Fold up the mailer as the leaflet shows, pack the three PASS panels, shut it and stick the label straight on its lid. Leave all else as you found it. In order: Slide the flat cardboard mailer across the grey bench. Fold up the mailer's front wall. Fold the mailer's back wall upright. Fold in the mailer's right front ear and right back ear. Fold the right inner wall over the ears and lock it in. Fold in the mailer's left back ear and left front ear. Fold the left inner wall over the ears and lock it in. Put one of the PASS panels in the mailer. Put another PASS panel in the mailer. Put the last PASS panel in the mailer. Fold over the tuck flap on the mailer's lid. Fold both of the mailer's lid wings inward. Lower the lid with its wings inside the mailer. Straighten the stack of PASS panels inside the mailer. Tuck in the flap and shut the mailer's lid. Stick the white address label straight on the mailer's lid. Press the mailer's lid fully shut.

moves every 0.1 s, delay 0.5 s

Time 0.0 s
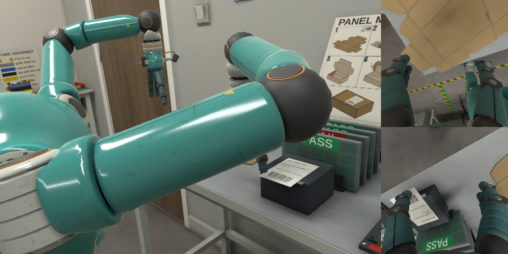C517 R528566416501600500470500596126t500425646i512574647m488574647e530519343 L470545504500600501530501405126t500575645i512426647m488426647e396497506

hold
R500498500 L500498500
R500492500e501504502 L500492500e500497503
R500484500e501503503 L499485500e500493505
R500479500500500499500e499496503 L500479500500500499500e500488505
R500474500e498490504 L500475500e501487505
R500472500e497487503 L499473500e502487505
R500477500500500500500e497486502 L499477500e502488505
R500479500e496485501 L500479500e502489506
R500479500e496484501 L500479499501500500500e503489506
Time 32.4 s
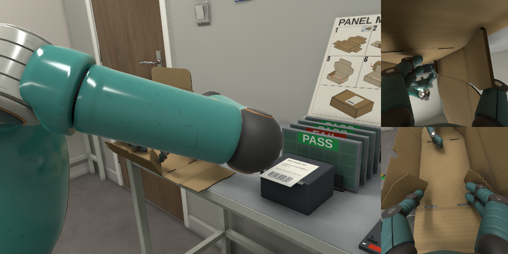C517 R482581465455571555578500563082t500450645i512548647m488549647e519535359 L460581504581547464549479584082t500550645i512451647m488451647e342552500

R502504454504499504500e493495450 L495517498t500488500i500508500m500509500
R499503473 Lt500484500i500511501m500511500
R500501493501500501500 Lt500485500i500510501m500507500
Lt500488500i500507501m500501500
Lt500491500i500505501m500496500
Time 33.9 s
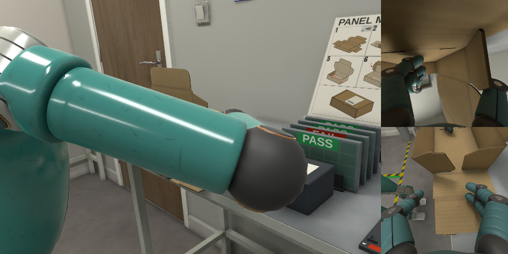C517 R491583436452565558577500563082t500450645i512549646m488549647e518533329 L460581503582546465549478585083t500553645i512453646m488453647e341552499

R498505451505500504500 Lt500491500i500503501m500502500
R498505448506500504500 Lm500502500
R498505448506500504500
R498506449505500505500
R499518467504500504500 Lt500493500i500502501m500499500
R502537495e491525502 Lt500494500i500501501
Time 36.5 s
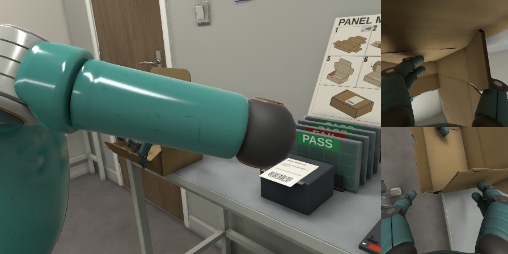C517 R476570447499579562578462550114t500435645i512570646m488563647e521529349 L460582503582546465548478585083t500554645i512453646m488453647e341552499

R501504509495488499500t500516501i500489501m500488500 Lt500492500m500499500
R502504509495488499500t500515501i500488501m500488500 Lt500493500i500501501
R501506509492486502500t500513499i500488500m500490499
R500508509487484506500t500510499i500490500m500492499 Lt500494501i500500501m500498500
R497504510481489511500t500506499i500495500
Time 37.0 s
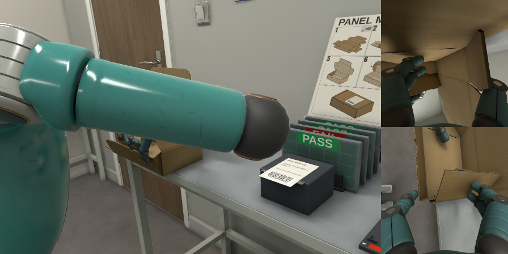C517 R476569451499578562569455557100t500439646i512558646m488553647e521529355 L460581503582546465548478585081t500553645i512453646m488455647e341552499

R496497509475499515500t500503499i500497499
R499494511477509513500t500506499i500495499m500492500 Lt500492500i500501501m500501500
R507495515484516507500i500496499e494488528 Lt500490500i500502501m500502500
R514499515493522503500t500506500i500496500m500498501e498492513 Lt500489500i500503501m500503500
R518502512501527499500t500495500i500504500m500510501
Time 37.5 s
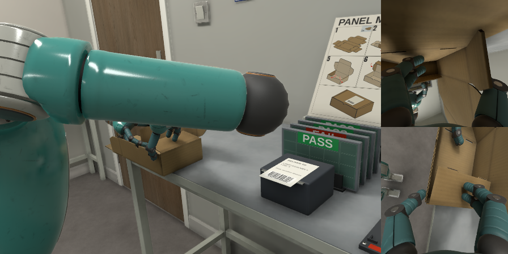C517 R476571455482586547554469578070t500456646i512544647m488541646e523522361 L460581503582546465548478585083t500554645i512453646m488454647e341552499

R517504506506528498500m500515501 Lt500491501m500501500
R510504502506518499500m500516501 Lt500492501i500502501m500499500
Rt500497500m500513501 Lt500493501i500501501m500498500
R502503501500502501500 Lt500494500i500500501m500497500
hold
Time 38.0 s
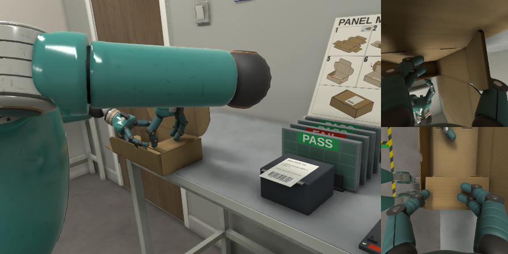C517 R479568461478593530576497565056t500463645i512538646m488532645e520516376 L460582503582546465548479585081t500553645i512453646m488455647e341552499

Rt500499500m500502500 Lm500499500
R501501501500500500500m500501500 L501501501500500500500
Rm500499500
Rm500498500 Lt500493501i500502500m500501500
Rm500497500
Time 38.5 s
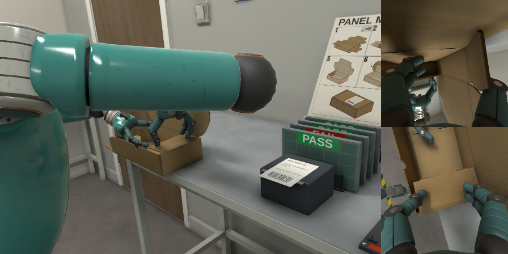C517 R482568463486591539587492548073t500456645i512543646m488549647e521517372 L460581503582546465548479585083t500553645i512453646m488454647e341552499

Rt500500501m500496500 Lt500497500
R500502500m500496500 Lt500501500i500499500m500499500
Lt500502500
Rt500501500 Lt500502500
R500503499501502500500 L499503500
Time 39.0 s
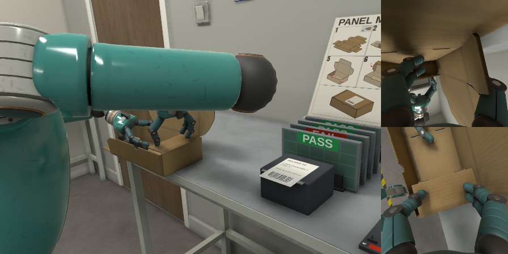C517 R482568463486591539587492548074t500455645i512543646m488548647e521517372 L460581504582546465548479585077t500548646i512454647m488454647e341553499

R503505497504510500500 L496510498503500501500
R507507495508519500500 L493516497505500501500i500499500
R508511494512525504500t500501500 L493517498t500499500
R507513494513525507500 Li500495500
R505513495508516506500 L495517502503501503500t500496500i500493501
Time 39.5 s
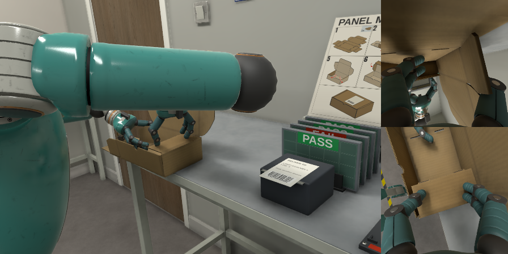C517 R482568463487591540588492547072t500455646i512543646m488544647e521517372 L460581504582546465548478585078t500548646i512454647m488453647e341553499

Lt500495500i500491501
Rm500496501 Li500490501
R502511499497502502500 Lt500495501i500489501
Lt500494501i500488501
Rm500495501 Li500487500
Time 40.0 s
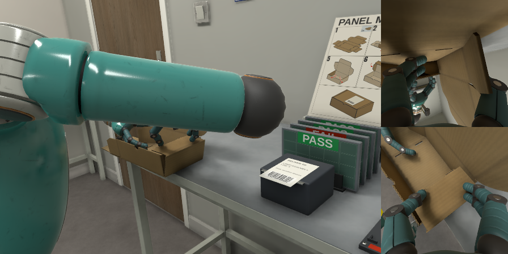C517 R485569461499581559599491514072t500456646i512543646m488546646e522524362 L459582502583545466547477585078t500551645i512459646m488453647e340553498

R501511499497499502500 Lt500494500i500486500
R500510502495491502500t500501500 Lt500494500i500485500
R499509504493483502500m500494502 Lt500494500i500484500
R498508507492479502500 Lt500494500i500483499
R497508507493479500500e501488513 L496517501i500483499
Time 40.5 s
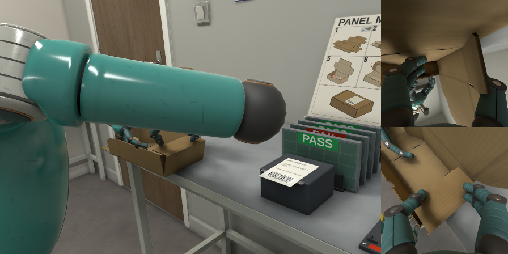C517 R485569461500580560599491512072t500455646i512543646m488546646e522525361 L459582503582546466547477585077t500550646i512458647m488453647e340552499

R497510505498486494500m500495502 Li500482499
R498512502503495487500
R499513500505498484500t500499500 Li500482499
R500512500505499485500 Lt500497500
R502509500503500490500m500499500 Li500481499
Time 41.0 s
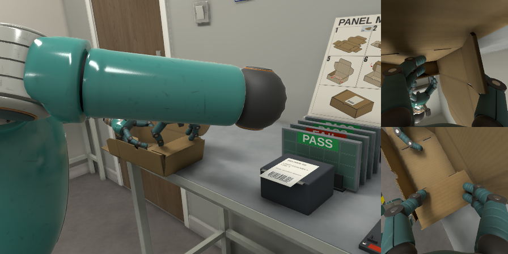C517 R485569462487585551592491539070t500456646i512543646m488543646e523519365 L459582503582546467547477585075t500547645i512456646m488453647e340552499

Rm500501499 Li500481499
Rm500503499 Lt500498500i500480499
Rt500501500
Rm500503499 Li500479499
R502504500500502497500t500502501m500502500 Li500492500
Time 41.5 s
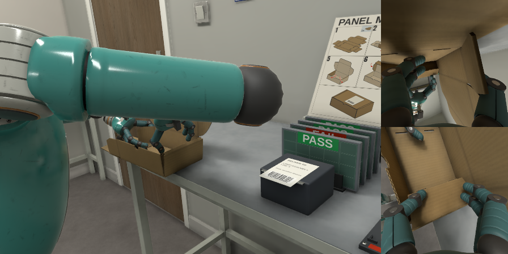C517 R484572463503583556585468542070t500455645i512543646m488540648e522521367 L460581503582546467547477585075t500547645i512456646m488453647e340552499

R502504498502508487500 Lt500494500i500502500m500504500
R504503497504515481500 Lt500490500i500507500m500507500
R507504496506521493500t500503500 Lt500486499i500509500m500509499
R509506496507521507500e496517494 Lt500488499i500508500
R507505498504513508500 Lt500493500i500504500m500501500
Lt500497500i500502500m500497500
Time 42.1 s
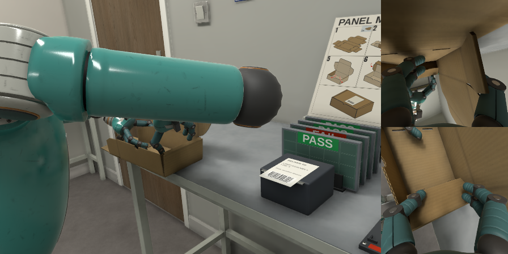C517 R484573462508582557585464540073t500454646i512543646m488543647e521522369 L460581503582546466547477585075t500547645i512456646m488453647e340552499

R501502501 Lt500498501m500495501
R501502501500500500500t500503500 Lt500499500i500500501m500495500
R501502501 Lt500499500
Lt500499500i500499501m500497500
R501502502498499498500t500503499 Lt500499500
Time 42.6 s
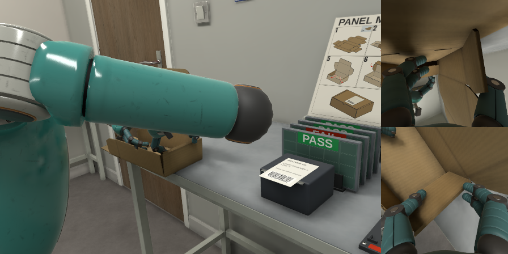C517 R487574460527577558591459511072t500454646i512543646m488544647e519529369 L459582503582546466548478585067t500543645i512458646m488461646e340552499

R503505503494498491500 Lt500499500i500498500m500498500
R504507503489498484500t500504499
R505506502484500479500 Lt500499501i500497501
R505504500482501479500t500504500e486488542
R506500498483499485500e491485529
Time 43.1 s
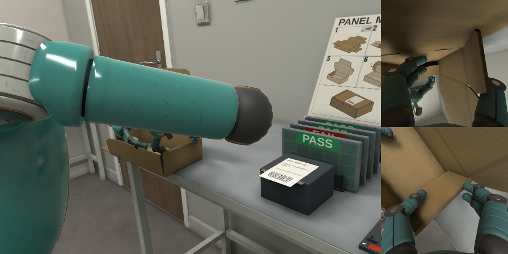C517 R487574460527577558591460511072t500455646i512543646m488544647e519529369 L459582502582546466548478585071t500546645i512459646m488456646e340552499

R508497496484495493500 Lt500495500i500499501m500501500
R509496495486493500500 Lt500493500i500500501m500502500
R506495496489493505500t500506500 Lt500493500i500501500m500503500
R504497498492496505500t500507500
R501500500493497504500 Lt500496500m500501500
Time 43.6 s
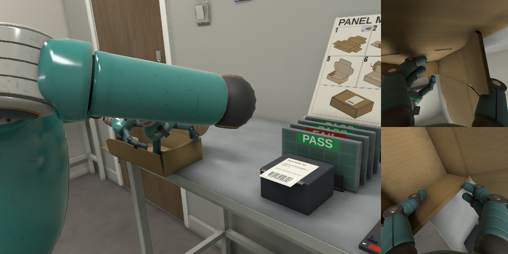C517 R489576460550577540575438525072t500455645i512543646m488544647e513524387 L459582503582546466548478585075t500548646i512459646m488454647e340552499

R501505499492498505500t500508500 Lt500497500i500500501m500499500
R501509499491499508500i500499501 Lt500498500
R500512499490499510500i500497501 Li500499501m500498500
R499516499489498510500i500495502 Lt500499500
R501517499491499508500i500492502
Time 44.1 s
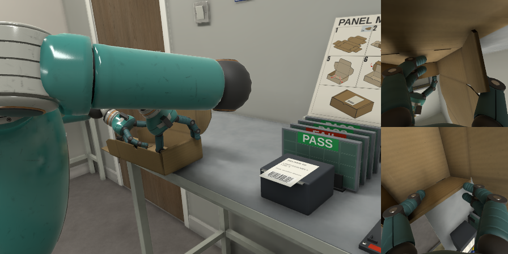C517 R491574459546583530573445541074t500453645i512543646m488544647e514520387 L460582502582546466548478585072t500546646i512458646m488456647e340552499

Rt500501499i500489503 Li500497500m500499500
Ri500483504 L496516504
Rt500498500i500480504 Lm500499500
Ri500476504 Lt500498500
Rt500497500i500472503
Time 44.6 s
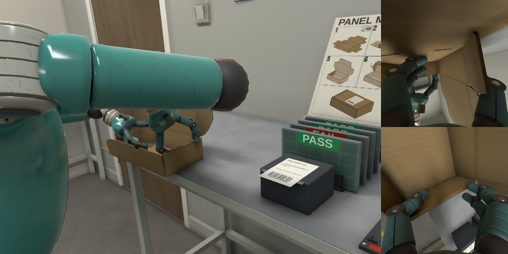C517 R489576459538590521577456547072t500460646i512554644m488544647e513520388 L459582502582546466548478585073t500548645i512459646m488455647e340552499

R502512499496500504500t500496500i500470502
R503503500501500499500i500468501
R503494501506502496500t500496500i500466500e503495497
R498487504505506501500i500469499
R492484509502507508500i500478497
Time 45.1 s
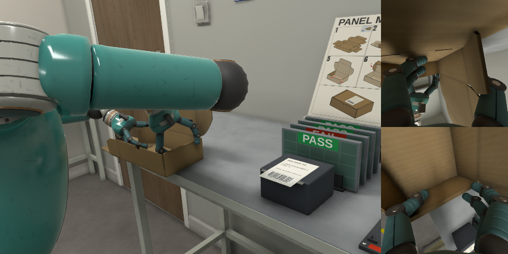C517 R490576459538590521577457547074t500460645i512558645m488544647e513520389 L459582502582546466548478585074t500548645i512460646m488454647e340553499

R488490515500495514500t500501500i500500499
R485499519501482517500t500501500i500516501
R484506519503476518500i500519501
R482510518504474517500t500501500i500515500 Li500497501m500499500
R480514517505473515500 Lt500501500i500495501m500498500
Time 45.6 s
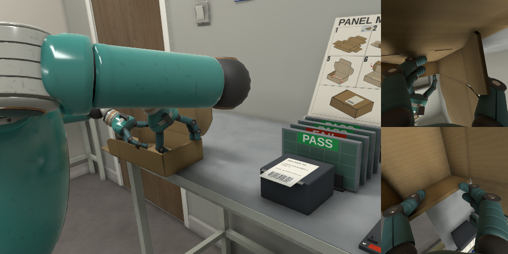C517 R490572460542587526578451539064t500454645i512526647m488544647e514518389 L460582502582546466548478585074t500547645i512459646m488454647e340553499

R479517517506474515500 Lt500503500i500492501m500496500
R482520517508481518500i500502500 Lt500505500i500490501m500495500
R486522516509489523500e495529487 Li500489501
R489523514509495525500 Li500487501m500498500
R492523513508498522500 L495514504503501504500t500499500i500488501m500501500
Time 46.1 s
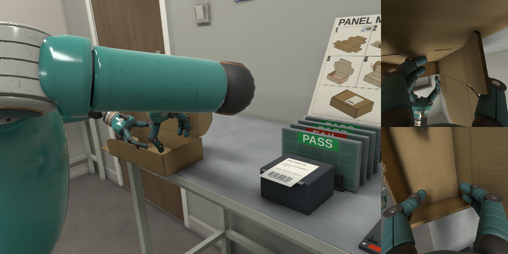C517 R480573469503593537571472565071t500455645i512541647m488544647e515523383 L459582502582546466548478585074t500547645i512459646m488454647e340552499

R496522508505499513500 L495504508499503514500i500487501
R499518503 L491496515496507523500i500485500
R500516500 L482493526499513522500i500486499m500501500
Rt500503501 L474495530503516516500i500499499
R499515500500501498500 L469499517504514510500i500505500
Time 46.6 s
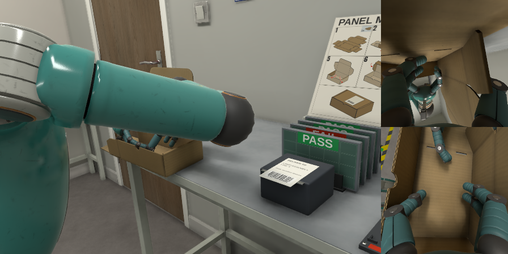C517 R471582476463581545560484578072t500455645i512543647m488544647e513535379 L459582502582546466548478585081t500552645i512458646m488449647e340552499

L471501498502510506500i500507500
Rt500503502 L483502477501506503500
Rt500504502 L499502463
L517502460
L523501469
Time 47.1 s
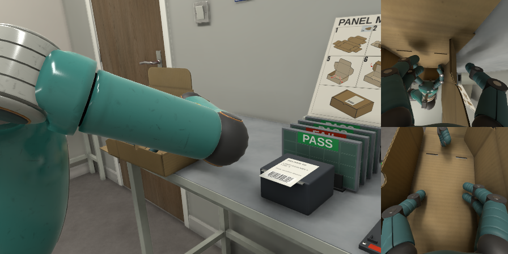C517 R469586479451573548561490578073t500454645i512543647m488544647e510541377 L449580512556568453566498575085t500550645i512445646m488451647e347538510

Rt500504501 L502501497
L475501526t500499500
Rt500505501m500499499 L461501539
L459501538
R500515500 L456502527e470488493
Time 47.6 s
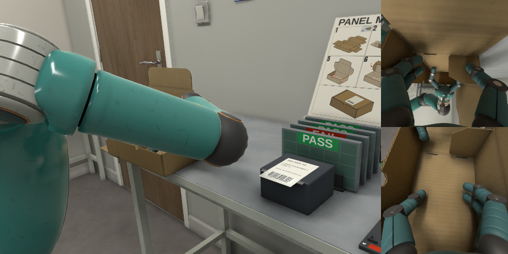C517 R469586478451573548561490578072t500454645i512543647m488544647e510541377 L446580499550571451571499570083t500551645i512451646m488451647e344537509

Rm500498500 L457502511e467488490
Rt500505501 L475501484
L497500467
L514501479
Rt500505501m500497501 L523501501
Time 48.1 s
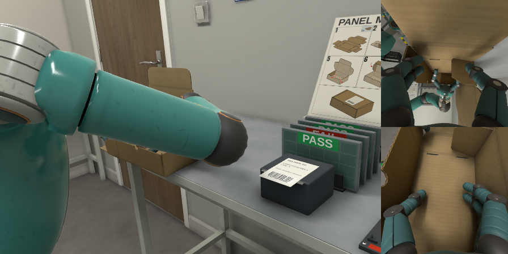C517 R469586479451573548561490579072t500455646i512543647m488544646e510541377 L432580510550571450572499570081t500550645i512452646m488451647e333532507

L527501512
L528502511
L533502500
L537501488
Rt500506500m500497500 L537501477
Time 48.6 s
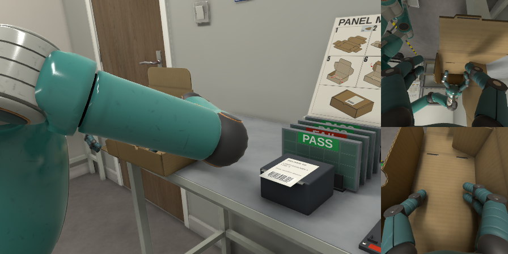C517 R469586478451573548561490578072t500455646i512543647m488545646e510541377 L427580502550571450572499570081t500550645i512451646m488451647e330531506

L534501470m500501500
L531501467t500501500
L527501469
Rm500496501 L516501481
Rt500507501 Lm500498500
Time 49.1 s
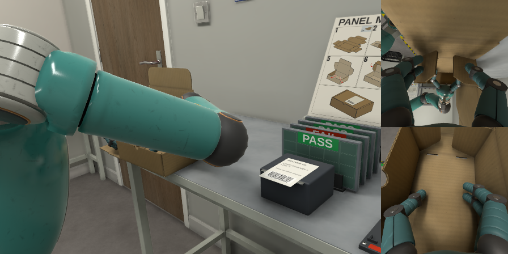C517 R469586479451573548562490578072t500455646i512543647m488544647e510541377 L444580502549571450572499569082t500549645i512451646m488450646e345537510

Lt500502500
Rm500496500 Li500499500m500497500
L496501504i500498500m500496500
L483501518m500495500
Rt500508501 L469502532
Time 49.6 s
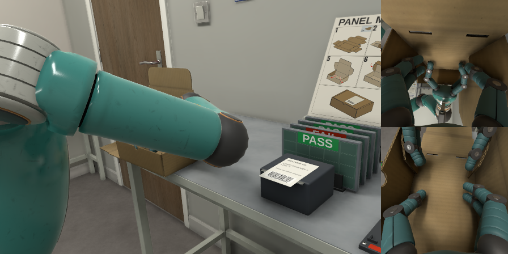C517 R469586479451573548562490578072t500455645i512543647m488544647e510541377 L456580489549571450572499570079t500549645i512452646m488454646e353541510

R500515500500500496500 L460503534m500496500
L457504528500500499500
L453505517501500497500t500499500i500501500m500499500e457489489
L450506509502500496500t500499500m500502500
L447507506502500496500
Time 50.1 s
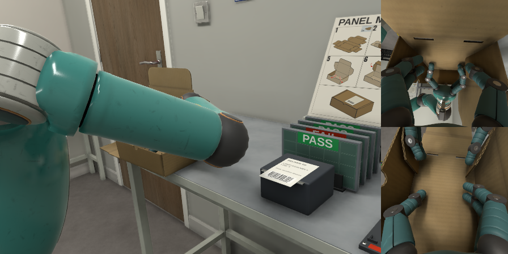C517 R469586479451573548562490578072t500455645i512543647m488544647e510542377 L452580494549571450572499570082t500550645i512451646m488451647e350539510

L448507506501500496500
Rt500508500 L448508505501500496500
L448508506502500496500
Rm500495499 L447507505502500496500
L454512505501500497500
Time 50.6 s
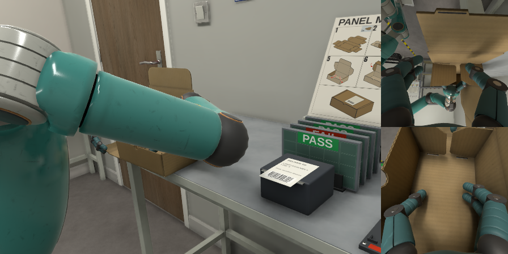C517 R469586478451573547561490578071t500455646i512543647m488544647e510542378 L426582504553570452571494570083t500550645i512451646m488450647e329532505

L480530504
L509542500e513533499
L532529491e519529506
Rm500498501 L540505484
Rt500507501 L529478484
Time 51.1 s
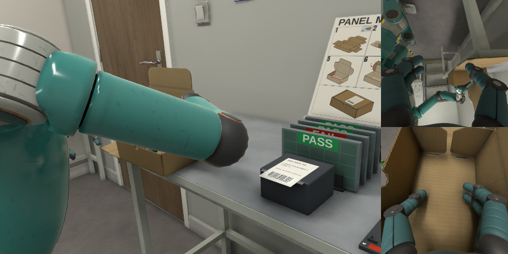C517 R469586478451573547561490579071t500456645i512543647m488543646e510542378 L398586505558567454571486569082t500550645i512451646m488451647e307524492

L520460491501500499500t500496500i500505500m500505500
Rm500499501 L529463502504500495500
L544476514507500493500m500505500
Rt500503500 L552486526505501495500t500498500
Rt500501501m500499500 L548490529500500501500t500494500i500506500m500507500
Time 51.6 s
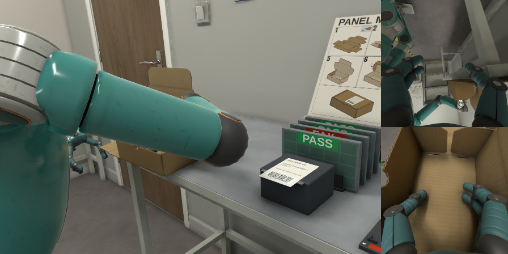C517 R469586479451573547561490579070t500456645i512543647m488542646e510542378 L407596501559566454571486569082t500550645i512451646m488451647e311534492

Rt500499501 L534487517496495513500t500491500i500512500m500512500
Rt500499501 L519482503494490523500t500488500i500512500m500512500
Rt500497501 L512479498493487528500t500498500i500500501m500502500
Rt500494501 L511480496492485528500t500497500i500499500m500505499
Rt500492501 L511483493491480523500t500488498i500509499m500514498
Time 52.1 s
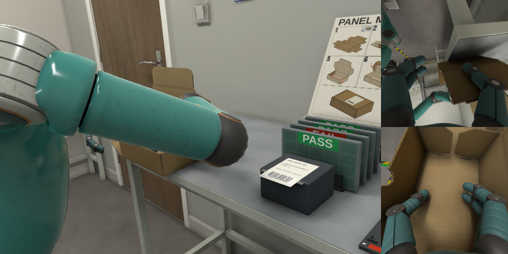C517 R469586479451573548562490578066t500460645i512543647m488543647e510542378 L427581507563565459569476568071t500544645i512456646m488456647e319532500

Rt500491501m500499500 L511485490491475518500t500485497i500512498m500517498
Rt500489501m500501500 L510486488492472517500
Rt500486501 L511486488491472516500t500496499i500504499
Rt500483501 L511489490489472514500t500509502i500496501m500507499
Rt500481501 L511493491487472511500t500509503m500505500
